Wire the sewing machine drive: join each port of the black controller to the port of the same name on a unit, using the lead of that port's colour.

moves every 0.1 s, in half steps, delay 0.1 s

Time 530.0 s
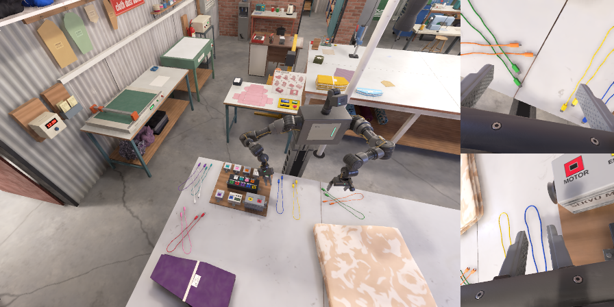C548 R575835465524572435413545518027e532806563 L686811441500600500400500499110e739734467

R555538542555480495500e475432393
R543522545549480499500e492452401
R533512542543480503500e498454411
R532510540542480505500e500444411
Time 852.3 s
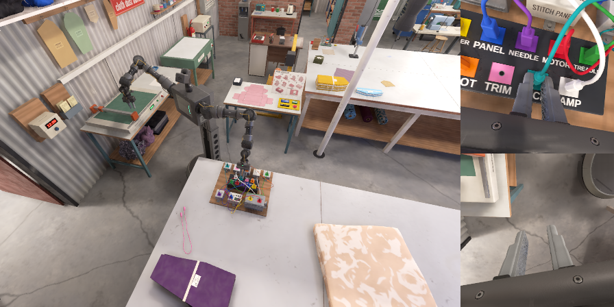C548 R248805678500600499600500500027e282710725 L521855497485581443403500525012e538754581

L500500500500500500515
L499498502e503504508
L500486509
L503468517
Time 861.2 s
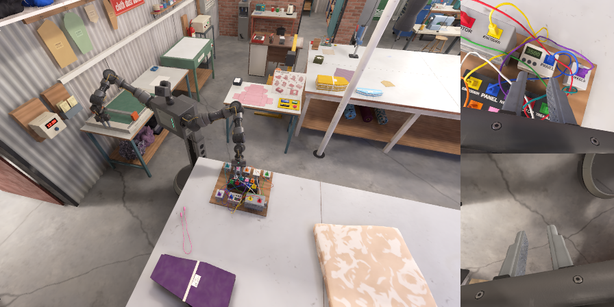C548 R214805605500600499599500515027e241710658 L512818476494581442401500510027e510731571

B500500491
hold
hold
hold
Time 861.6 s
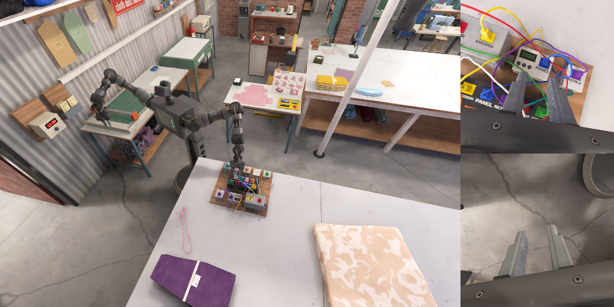C548 R214805609500600499599500513027e242710661 L509818473493581442401500512027e509731568

hold
hold
hold
hold
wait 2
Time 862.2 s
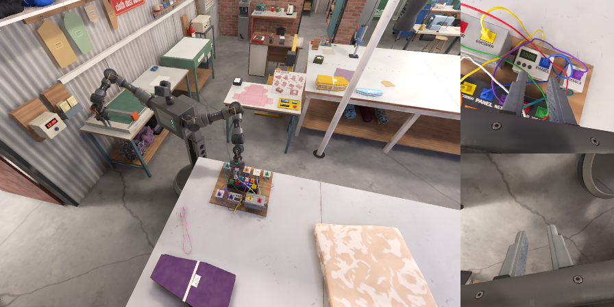C548 R214805609500600499599500513027e242710661 L509818473493581442401500512027e509731569

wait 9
B499500500
B490500500
B475500500
B460500500
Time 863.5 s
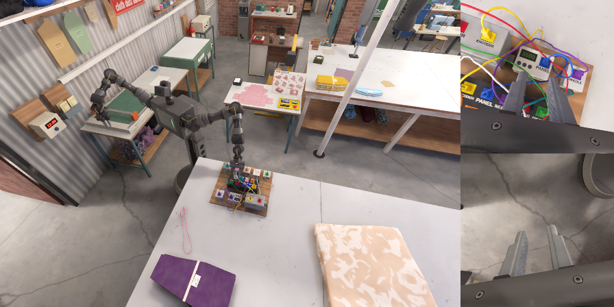C548 R214806609500600499599500513027e243710662 L510818473493581442401500512027e510731570

B449500500
B445500500
B447500500
B455500500
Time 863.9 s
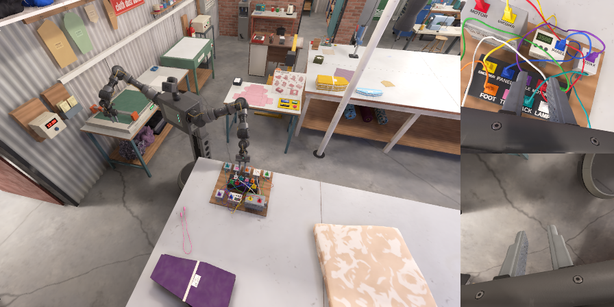C548 R227805626500600499599500513027e254710677 L522818490493581442401500512027e522731585

B469500500
B484500500
hold
hold
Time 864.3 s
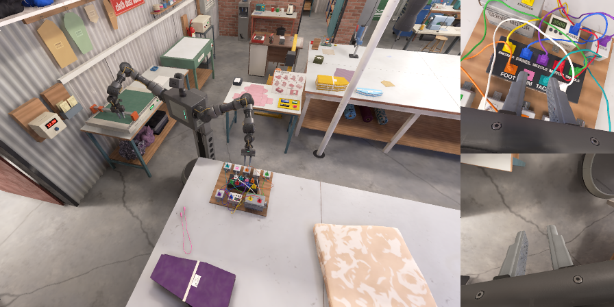C548 R236805638500600499599500513027e263710689 L531818502493581442401500512027e531731597

hold
hold
hold
hold
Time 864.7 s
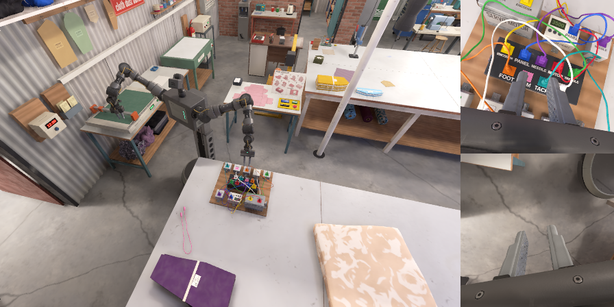C548 R235806636500600499599500513027e263710689 L530818501493581442401500512027e531731597

hold
hold
hold
hold
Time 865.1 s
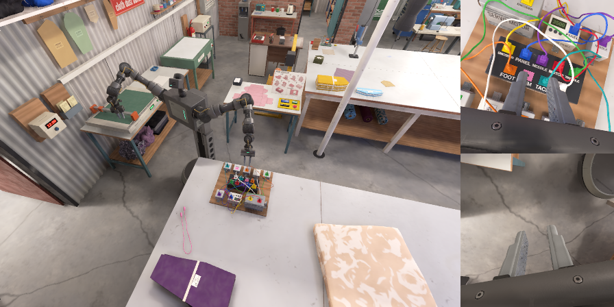C548 R235805637500600499599500513027e263710689 L531818501493581442401500512027e531731597

hold
B500500495
B500500483
B500500468
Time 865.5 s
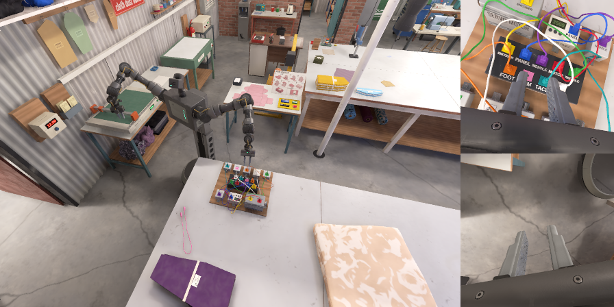C548 R235805637500600499599500513027e263710689 L530818501493581442401500512027e531731596

R498502504 L496500498 B500500455
L496498500 B500500444
L496498500 B500500435
B500500428
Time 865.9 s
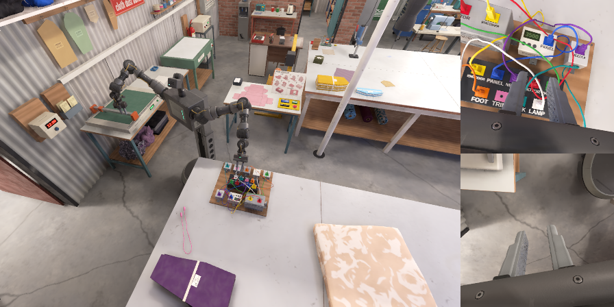C548 R235805658500600499600500501027e269710706 L511818486486581443403500524027e523731581

R499498502 L498500499 B500500424
B500500423
B500500426
B500500431
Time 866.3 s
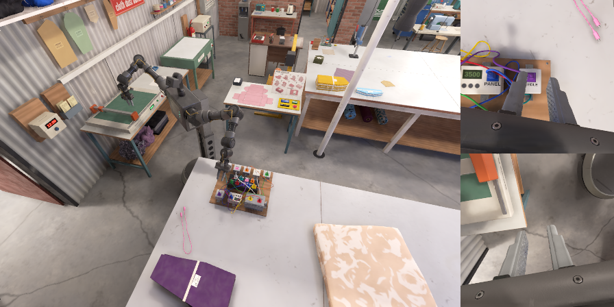C548 R241805694500600499598500479027e285710733 L473818466474581448411500545027e506731555

B500500440
R501500498 B500500449
L503500499 B500500461
B500500475
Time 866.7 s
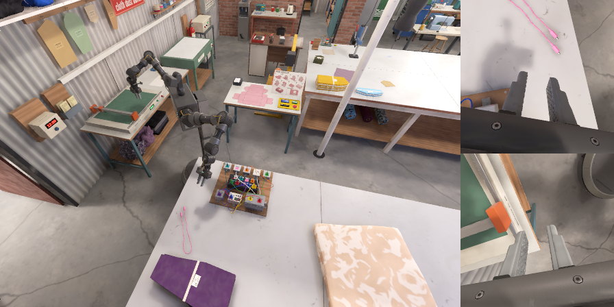C548 R252805723500600499592500461027e303710753 L438818456465581453420500560027e487731538

R499500497 L504500500 B500500489
R500500496 L504500500 B506500498
B518500500
B532500500
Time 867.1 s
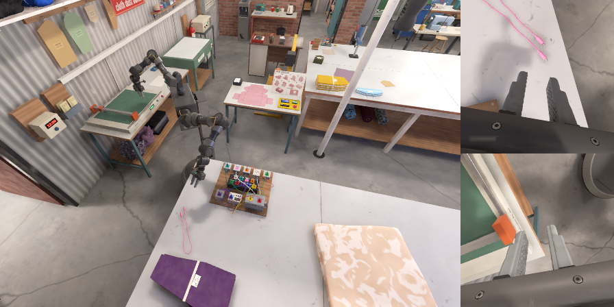C548 R256805729499600499590500457027e307710757 L429818454463581455423500564027e481731534

B544500500
L486502496 B553500500
B560500500
R497500501 B563500500
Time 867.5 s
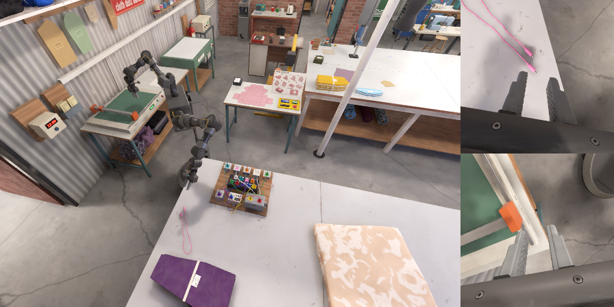C548 R239805723499600499590500457027e291710752 L413818448462581455423500564027e465731528

B562500500
B558500500
B552500500
B542500499
